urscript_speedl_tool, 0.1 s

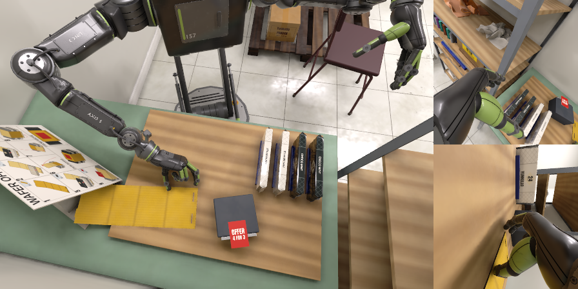R -135 762 168, 19 69 -70, 98 -8 18, 76, tips 10 1 124, 23 93 126, 6 92 125, -10 40 66, -21 40 59. L 373 451 374, -60 62 -50, -73 -17 66, 96, tips 15 12 123, 21 -106 124, 4 -106 125, -13 -107 122, -28 -104 102. Base. Camera 797, -2 93 37, 100 2 0

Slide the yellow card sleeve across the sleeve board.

speedl(in_tool([0.072, -0.006, -0.072, -0.38, 0.04, -0.48]), a=5) # right
rq_move(47) # right
set_thumb([0.000, 0.000, 0.000]) # right
set_index([0.000, 0.000, 0.000]) # right
set_middle([0.000, 0.000, 0.000]) # right
set_ring([0.000, 0.000, 0.000]) # right
set_little([0.000, 0.000, 0.000]) # right
speedl(in_tool([0.000, 0.000, 0.000, 0.00, 0.00, 0.00]), a=5) # left
rq_move(0) # left
set_thumb([0.000, 0.000, 0.000]) # left
set_index([0.000, 0.000, 0.000]) # left
set_middle([0.000, 0.000, 0.000]) # left
set_ring([0.000, 0.000, 0.000]) # left
set_little([0.000, 0.000, 0.000]) # left
set_base([0.000, 0.000, 0.00])
